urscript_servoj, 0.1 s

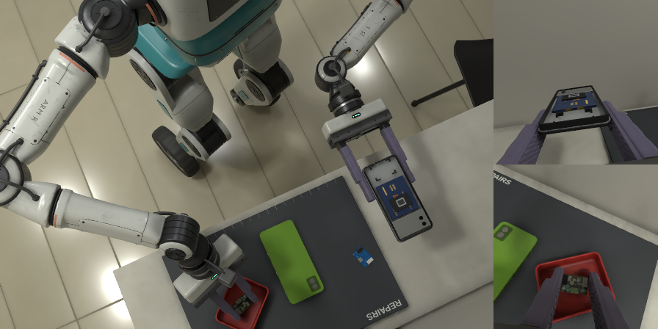R joints 80 78 -94 112 -121 50 44, 534 -388 43, 58 1 -82, 3 -100 0, 37. L joints 49 25 -88 107 -41 -64 -87, 566 -25 110, 95 -32 -1, -32 -95 0, 76. Torso joints 369. Camera 553 -395 1218, -18 17 -97, 68 73 0
servoj([1.3976, 1.3643, -1.6331, 1.9503, -2.1100, 0.8797, 0.7619]) # right
rq_move(181) # right
servoj([0.8583, 0.4282, -1.5339, 1.8684, -0.7134, -1.1245, -1.5141]) # left
rq_move(104) # left
set_torso([0.369])

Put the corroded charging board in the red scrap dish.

servoj([1.3712, 1.3556, -1.6417, 1.9393, -2.1396, 0.8514, 0.7807]) # right
rq_move(193) # right
servoj([0.8577, 0.4281, -1.5341, 1.8678, -0.7176, -1.1245, -1.5123]) # left
rq_move(135) # left
